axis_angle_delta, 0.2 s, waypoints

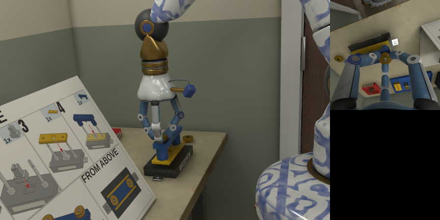R 462 -76 95, 0 0 -100, 74 67 0, 23, tips 0 -19 145, 18 9 145, -16 10 146. Base. Camera 153 714 408, 33 -90 -29, -94 -33 -7

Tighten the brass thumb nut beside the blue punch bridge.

position: -0.1 0.1 0.1; rotation: 0.00 0.00 -1.00 48.3; gripper: 0.8; thumb: 0.0 2.1 -1.2; index: -2.8 -1.5 -1.8; middle: 2.7 -1.6 -1.9
base: -0.1 0.0 0.0
